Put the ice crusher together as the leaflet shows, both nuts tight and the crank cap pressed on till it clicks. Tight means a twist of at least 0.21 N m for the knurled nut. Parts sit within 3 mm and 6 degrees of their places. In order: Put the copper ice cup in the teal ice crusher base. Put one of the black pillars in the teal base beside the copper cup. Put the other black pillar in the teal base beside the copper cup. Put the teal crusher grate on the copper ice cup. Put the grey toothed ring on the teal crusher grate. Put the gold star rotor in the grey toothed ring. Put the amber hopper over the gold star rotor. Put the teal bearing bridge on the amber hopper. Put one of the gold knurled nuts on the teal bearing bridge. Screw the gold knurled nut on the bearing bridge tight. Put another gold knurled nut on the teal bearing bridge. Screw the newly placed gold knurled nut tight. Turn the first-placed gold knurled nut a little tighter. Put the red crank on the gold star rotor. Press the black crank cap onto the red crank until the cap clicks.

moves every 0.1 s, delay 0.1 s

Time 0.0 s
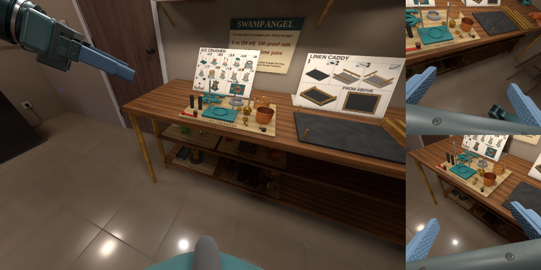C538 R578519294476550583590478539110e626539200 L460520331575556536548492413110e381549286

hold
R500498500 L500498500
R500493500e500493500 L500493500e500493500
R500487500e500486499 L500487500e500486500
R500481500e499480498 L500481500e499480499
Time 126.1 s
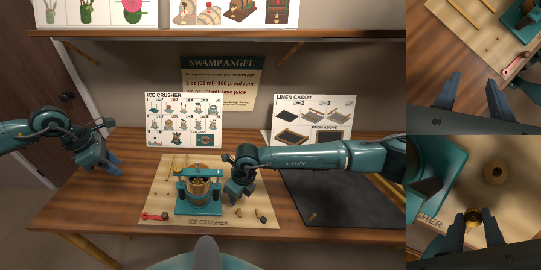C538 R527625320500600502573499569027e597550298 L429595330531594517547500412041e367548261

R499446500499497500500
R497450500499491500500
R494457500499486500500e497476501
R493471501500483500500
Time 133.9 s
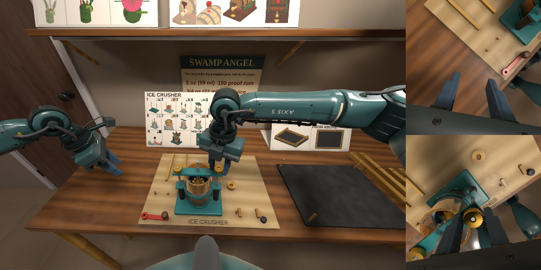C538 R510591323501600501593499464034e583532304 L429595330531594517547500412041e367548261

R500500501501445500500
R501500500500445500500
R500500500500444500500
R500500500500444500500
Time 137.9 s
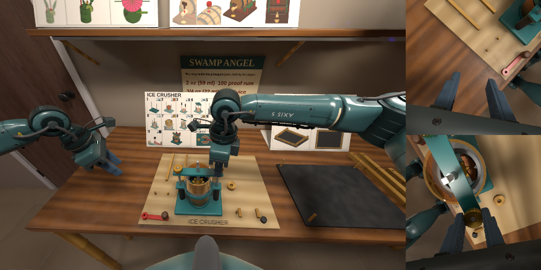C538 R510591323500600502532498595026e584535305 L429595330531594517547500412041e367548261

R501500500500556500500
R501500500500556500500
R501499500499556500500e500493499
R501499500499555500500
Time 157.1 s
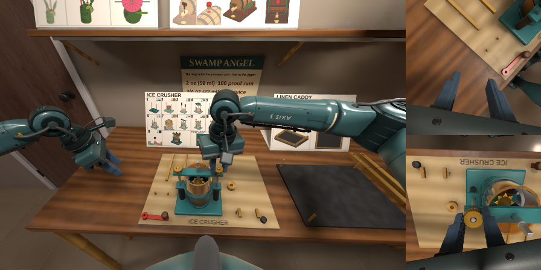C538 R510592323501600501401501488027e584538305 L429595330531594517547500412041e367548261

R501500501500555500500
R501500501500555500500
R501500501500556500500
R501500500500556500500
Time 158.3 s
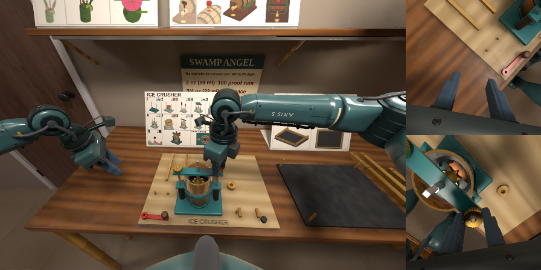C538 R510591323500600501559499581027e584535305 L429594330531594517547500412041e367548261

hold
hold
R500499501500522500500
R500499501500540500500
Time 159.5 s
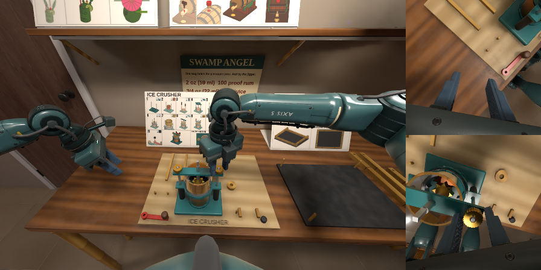C538 R510591323501600501588499547039e583534305 L429594330531594517547500412041e367548261

R500500500500497500500
R500500500500480500500
R500500500500461500500e500499500
R500500500500452500500
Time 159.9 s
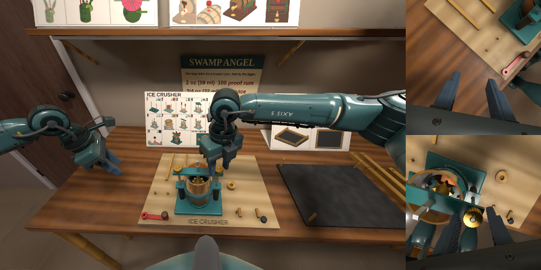C538 R510591323501600501583499556040e583534305 L429594330531594517547500412041e367548261

R500500499500453500500
R500500499500470500500
R500500500500488500500
hold
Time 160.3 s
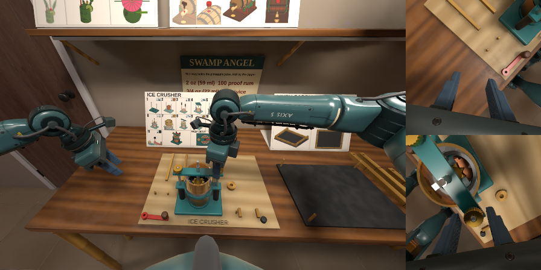C538 R510592323501600501536498593040e583535305 L429595330531594517547500412041e367548261

hold
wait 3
R500501500
hold
hold
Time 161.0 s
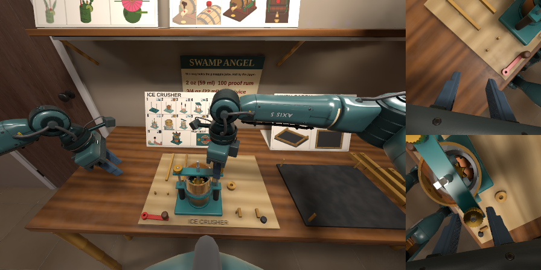C538 R510592323501600501535498594040e583535305 L429595330531594517547500412041e367548261

hold
R500487500
R500474499
R498467500500499500500
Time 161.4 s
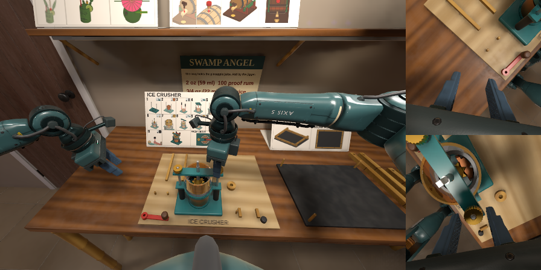C538 R510588323501600501535498594040e583534305 L429595330531594517547500412041e367548261

R497469500500497500500
R495478500500493500500
R493489500500490500500
R492496500500489500500
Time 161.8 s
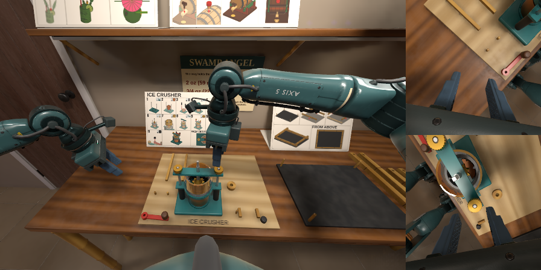C538 R508577323501600501528498596040e582529304 L429595330531594517547500412041e367548261

R491499501500489500500
R490500501500488500500
R489500500500486500500
R487500500500484500500
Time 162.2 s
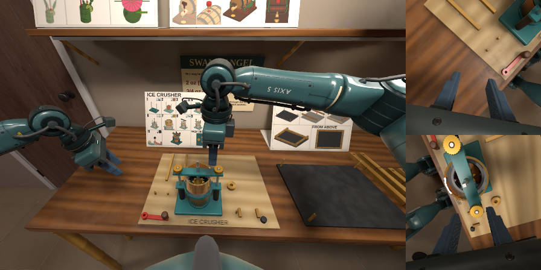C538 R504577323501600501511498599040e578529306 L429595330531594517547500412041e367548261

R486500501500482500503
R486500501500481500500
R486500501500481501500
R485500500500481501500
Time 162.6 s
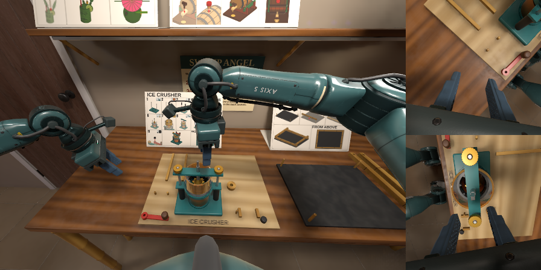C538 R498577324501600501485499599043e573529307 L429595330531594517547500412041e367548261

R485500500500481500500e484499503
R485501501500481500500e485496502
R485500501500481500500e485499502
R486500501500482500500
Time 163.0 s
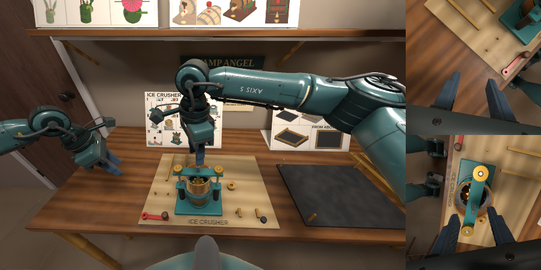C538 R492577324501600501458499591043e567529308 L429595330531594517547500412041e367548261

R486500500500482500500
R485500500500481500500
R485500501500481500500
R487500501500484500500
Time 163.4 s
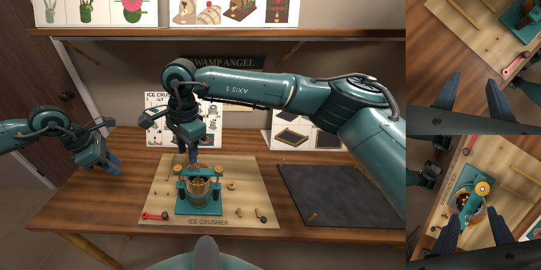C538 R486577324501600501435500576043e560530309 L429595330531594517547500412041e367548261

R489501500500486500500
R491501500500488500500
R491502500500488501500
R491503501501489501500
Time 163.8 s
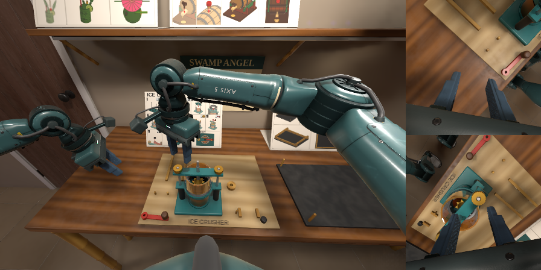C538 R481577324501600501421501561043e555530310 L429595330531594517547500412041e367548261

R492507501501490500500
R495513500500493500500
R497517500
R499512500500499500500
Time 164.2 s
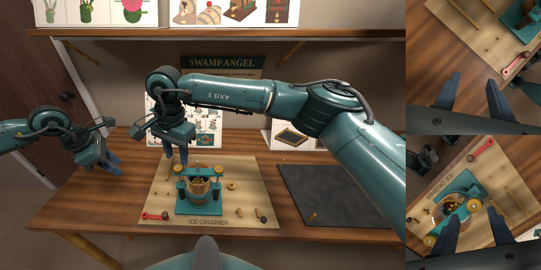C538 R479581324501600501413500550043e553532310 L429595330531594517547500412041e367548261

hold
R500500500
hold
R500502500
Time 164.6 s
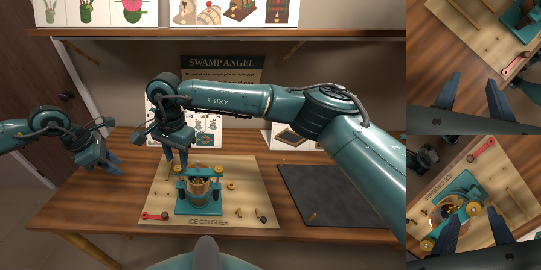C538 R478583324501600501413500550043e553534310 L429595330531594517547500412041e367548261

R500509500
R500517500
R501520501
R500518500
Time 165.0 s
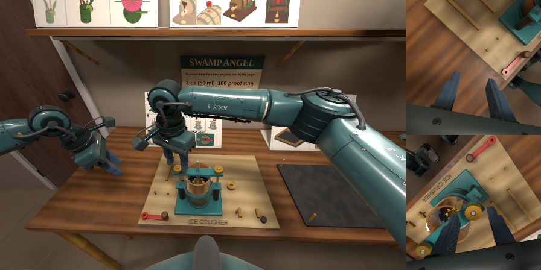C538 R478588324501600501413500550043e553535310 L429595330531594517547500412041e367548261

R500511500
hold
hold
R500499500500500500460
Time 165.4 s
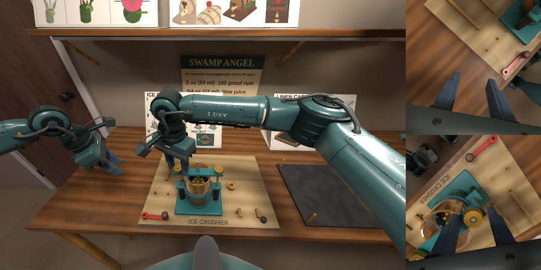C538 R478592324501600501413500550043e553538310 L429595330531594517547500412041e367548261

R500499500500500500460
R500500500500500500463
hold
hold
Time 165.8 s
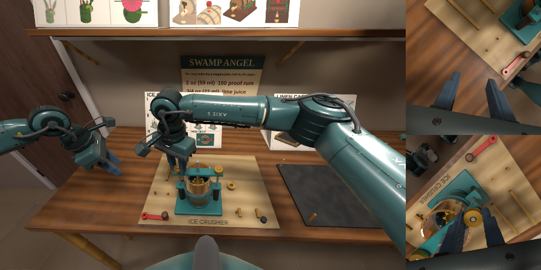C538 R478592324501600502413500550026e553538310 L429595330531594517547500412041e367548261

hold
R500500500500521500500
R500500500500542500500
R500500500500552500500
R500500500500552500500
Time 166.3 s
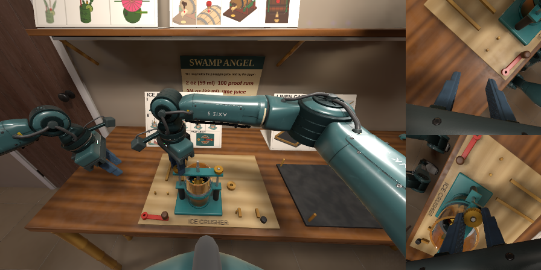C538 R478592324501600501438499579026e553538310 L429595330531594517547500412041e367548261

R500500500500552500500
R500500500500552500500
R500500500500552500500
R500500501500553500500
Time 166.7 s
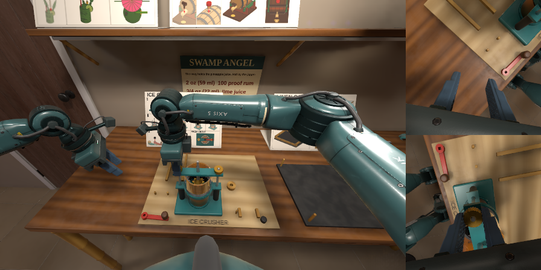C538 R478592324501600501508498600026e553537310 L429595330531594517547500412041e367548261

R500500501500553500500
R500500501500553500500
R500500501500553499500
R500500501500550499500
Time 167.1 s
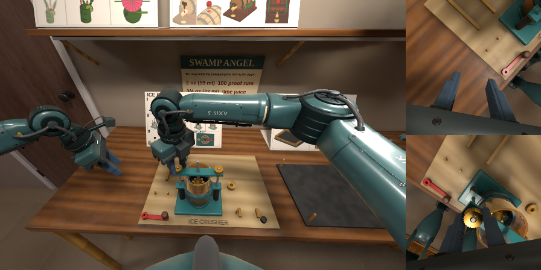C538 R478592324501600501574499567027e553536310 L429595330531594517547500412041e367548261

R500500501500533500500
hold
R501500500
hold
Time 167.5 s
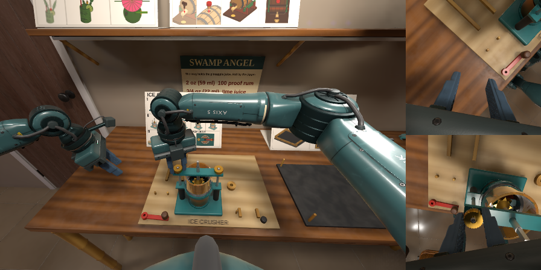C538 R478592324501600501594499535027e553535310 L429595330531594517547500412041e367548261

R501500500500504500500
R501500500500522500500
R501500500500538499500
R501500500500530499500
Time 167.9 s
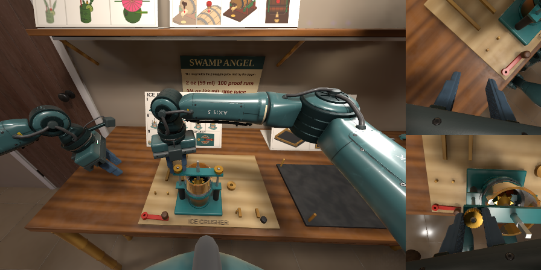C538 R478592324500600501599499515027e553535310 L429595330531594517547500412041e367548261

R501500500500514500500
hold
hold
R501500501500501500513
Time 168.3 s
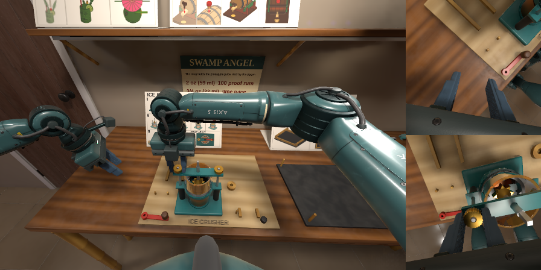C538 R478592324501600501600499496027e553535310 L429595330531594517547500412041e367548261

hold
hold
hold
hold
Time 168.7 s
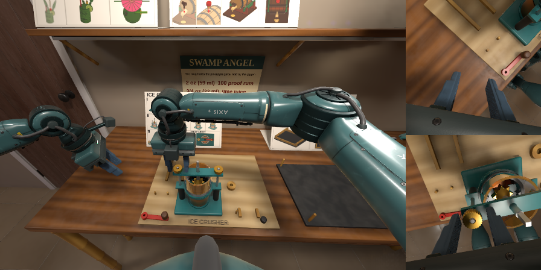C538 R479592324501600501600499495040e553535310 L429595330531594517547500412041e367548261

hold
R500487499
R500473499
R500461500500499500500
R503459500500498500500 L501501499
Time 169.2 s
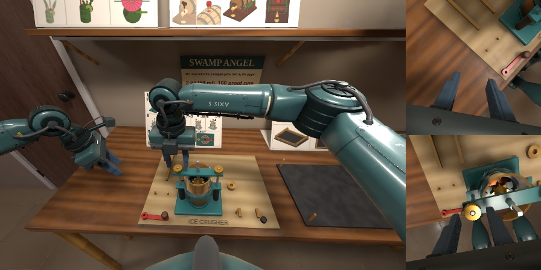C538 R479585324501600501600499495040e553532310 L429595330531594517547500412041e367548261

R513468500502495500500 L504507494500503500500
R525482500503491500500 L508515488500506500500
R532494501504488500500 L513524481500510500500
R534502501504488500500 L516529477500513500500
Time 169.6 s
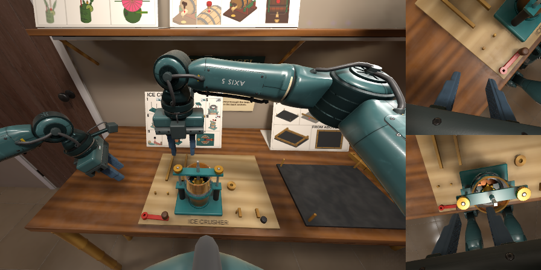C538 R486573324500600505600499505040e558525309 L431599327531594515542500409041e367548261

R537507501504487501500 L517532474500515500500
R541510501504485501500 L517534473500515500500
R545511501505483501500 L517533474500515500500
R547512501505482501500 L516529476500513500500
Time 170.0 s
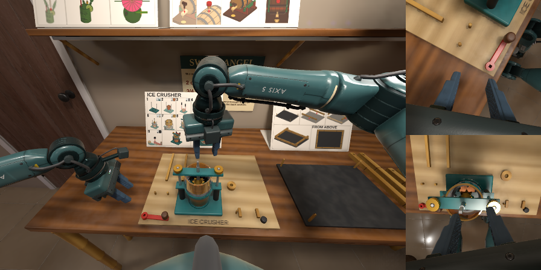C538 R502576325498599511597500526040e575527306 L438613316533594508522501402041e367551259

R549512501505482502500 L512522482500510500500
R549511501505482503500 L508515488500507500500
R548511501505482503500 L504507494
R548511501505482503500e549511462
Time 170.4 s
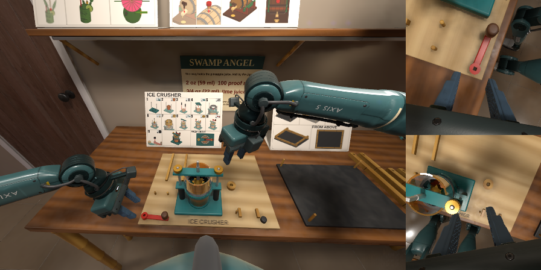C538 R522581325490598517586500550040e598533297 L443621309534594503508501400041e368554260

R547511500505483503500
R545511500505483503500 L500500500
R539510500504485503500
R532507500503488503500
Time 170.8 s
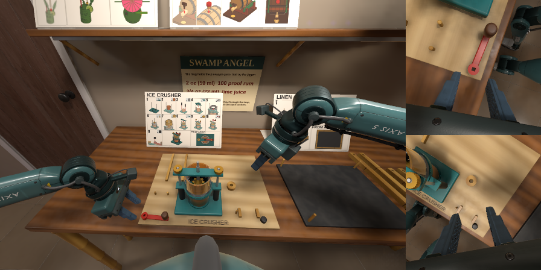C538 R542586325481596520571499570040e617539280 L443622309534594503508501400041e368555260

R527507500502490502500
R526508500502490502500
R525510500502490502500
R523512500502491502500
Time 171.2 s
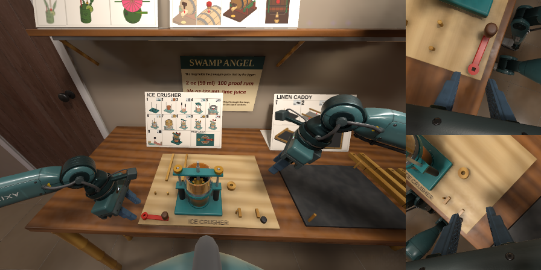C538 R554589325475595519559499581040e625542267 L443622309534594503508500400041e368555260

R516516500501494502500
R508518500
R502512500
hold
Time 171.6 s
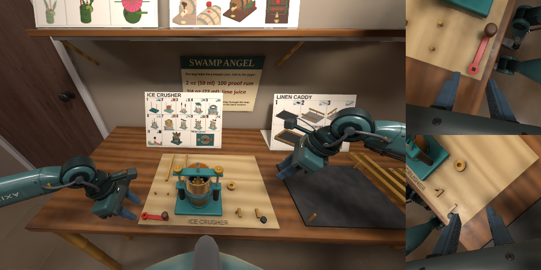C538 R560596325471594518553500585040e628544260 L443622309534594503509501400041e368555260

hold
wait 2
L503509500
L507518501
L508522501
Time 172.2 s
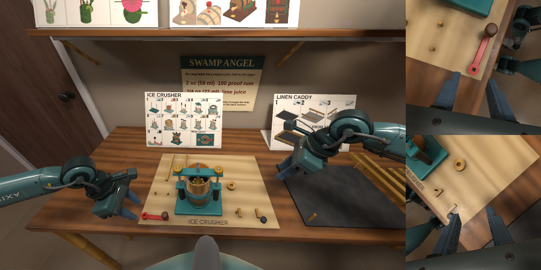C538 R559596325471594518553500585040e628545260 L443623309534594503509501400041e368555261

L507520500
L507518500
L506516500
L504510500
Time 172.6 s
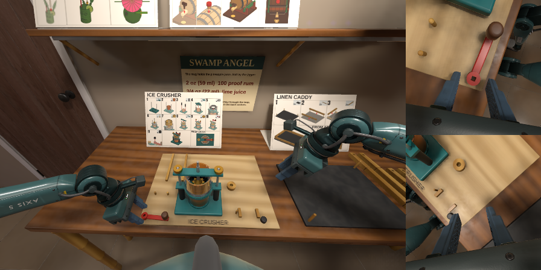C538 R559596325472594518553499585040e628545260 L447632309534594503508500400041e370560264

hold
hold
L499500500500500500460
hold
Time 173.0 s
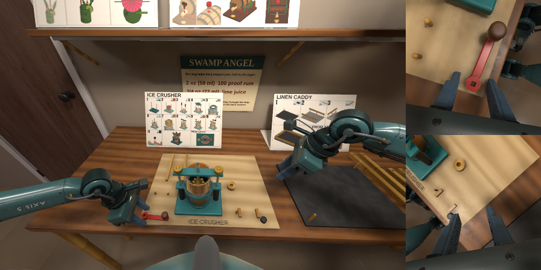C538 R559596325471594518553499585040e628545260 L448634309534594503509500400041e371561265

L500500500
hold
hold
hold
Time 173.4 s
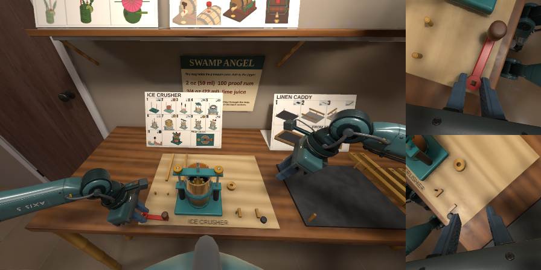C538 R559596325471594518553500585040e628545260 L447634309534594503509500400021e371561265

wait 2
L500489500
L500477500
L500464501e495483498
L499456501
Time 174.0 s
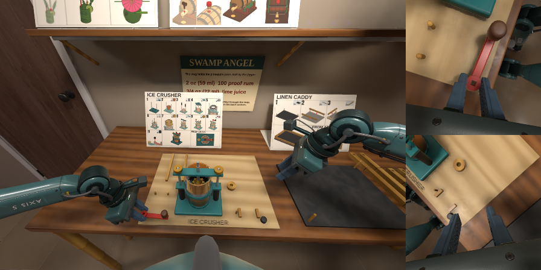C538 R559596325471594518553500585040e628545260 L448630309534594503509500400021e370560264

L500451501
L500449500
L502448501
L505448502
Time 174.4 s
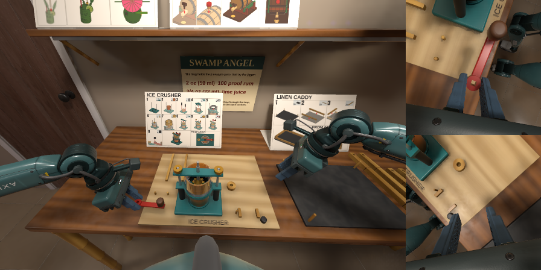C538 R559596325471594518553500585040e628545260 L448610309534594504509501400021e369553263

L514451505
L523456508499499500500
L533464511
L540471513500498500500e526493545
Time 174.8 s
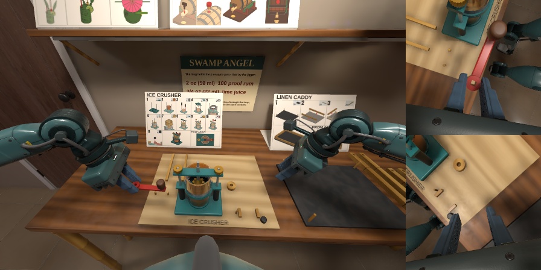C538 R559596325472594518553499585040e628545260 L453589311534594503509500400021e371549270

L545478515
L546482515501498500500
L541486513
L534489511500499499500
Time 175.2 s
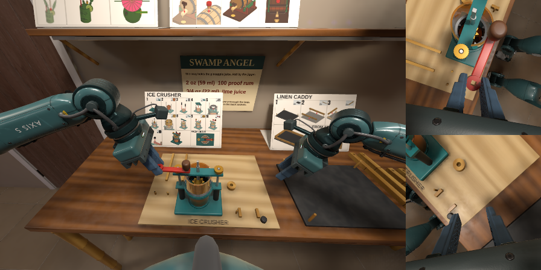C538 R559596325472594518553499585040e628545260 L471578317534594504511500401021e385546290

R500500500 L528491509500499499500
L524492508
L522493507500499500500
L522495507500498500500
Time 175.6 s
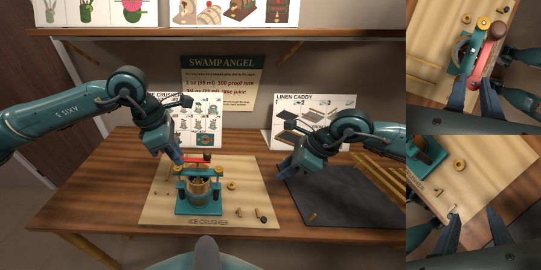C538 R560596325472594518553499585040e628545260 L484574321534594504513500401021e396544299

L522497507
L521500507
L514507505
L506513502
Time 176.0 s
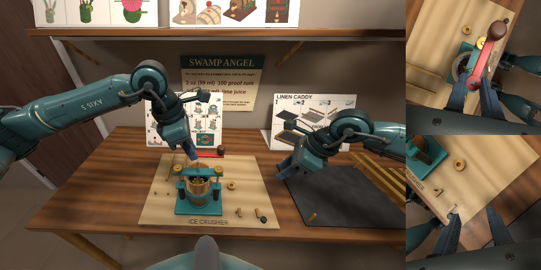C538 R560596325472594518553499585040e628545260 L493573324533594505514500401021e405543305

L501511500
hold
hold
hold
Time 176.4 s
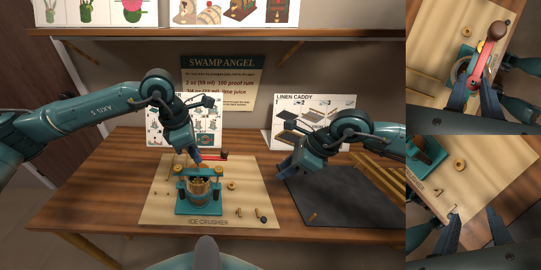C538 R560596325471594518553500585040e628545260 L495577324534594505514500401021e406545305

L500503500
L500505500500499499500
L500506500
L499505500
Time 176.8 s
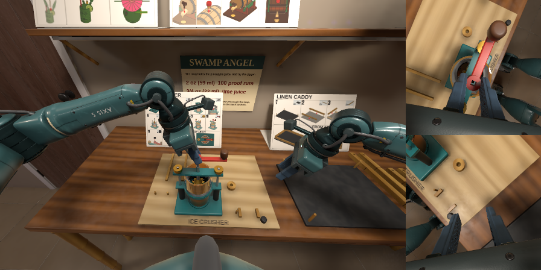C538 R560596325471594518553500585040e628545260 L495578324534594505515500401021e405545305

L500505500
L500505500
hold
L500501500
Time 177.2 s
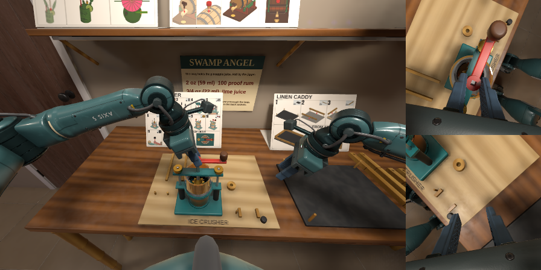C538 R560596325471594518553500585040e628545260 L494580324534594505515500401021e405547305

hold
hold
L500506500
L500511500501501500500
L500511500
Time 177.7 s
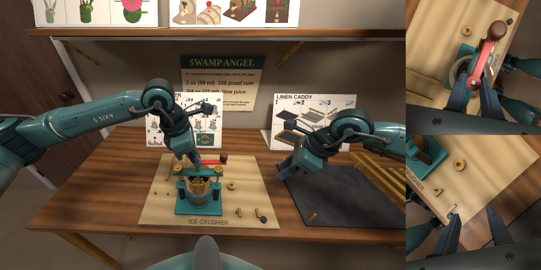C538 R560596325471594518553500585040e628545260 L495582324534594505515500401021e405547305

L500507500500500500500
L500504500
hold
L500501500
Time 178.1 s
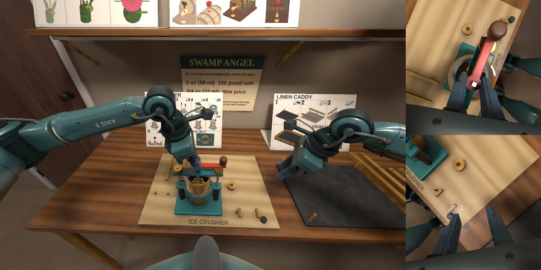C538 R560596325471594518553499585040e628545260 L495585324534594505515500401021e405549304

hold
hold
L500501500500500500515
hold
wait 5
